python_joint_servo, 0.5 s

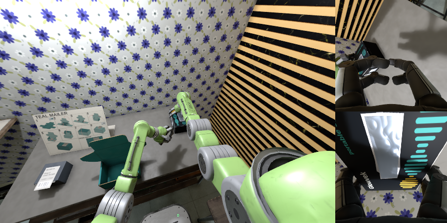R joints 10 49 13 26 25 -81 -72, 753 -306 877, 33 -3 -94, 8 100 0, 126, tips 18 -80 142, 18 78 143, -18 76 145, -18 -79 144. L joints -26 -4 51 62 63 -100 9, 503 -155 937, 11 -65 -75, -58 57 -58, 0, tips 0 0 146, 18 -11 108, -18 -12 108, -18 11 108. Torso joints 734. Base. Camera 113 -24 1584, 69 -20 -70, -28 -96 0
right.servo_j([0.169, 0.860, 0.225, 0.450, 0.436, -1.420, -1.261])
right.gripper.move(0.126)
right.move_thumb(0.018, -0.080, 0.142)
right.move_index(0.018, 0.078, 0.143)
right.move_middle(-0.018, 0.076, 0.145)
right.move_ring(-0.018, -0.079, 0.144)
left.servo_j([-0.452, -0.072, 0.884, 1.091, 1.102, -1.746, 0.150])
left.gripper.move(0.000)
left.move_thumb(0.000, 0.000, 0.146)
left.move_index(0.018, -0.011, 0.108)
left.move_middle(-0.018, -0.012, 0.108)
left.move_ring(-0.018, 0.011, 0.108)
torso.move(0.734)
base.move(0.000, 0.000, 0.000)

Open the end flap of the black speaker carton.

right.servo_j([0.146, 0.789, 0.305, 0.473, 0.456, -1.595, -0.983])
right.gripper.move(0.124)
right.move_thumb(0.019, -0.063, 0.148)
right.move_index(0.018, 0.052, 0.152)
right.move_middle(-0.018, 0.048, 0.152)
right.move_ring(-0.018, -0.045, 0.153)
left.servo_j([-0.465, -0.056, 0.871, 1.078, 1.088, -1.726, 0.148])
left.move_ring(-0.018, 0.011, 0.109)
torso.move(0.733)
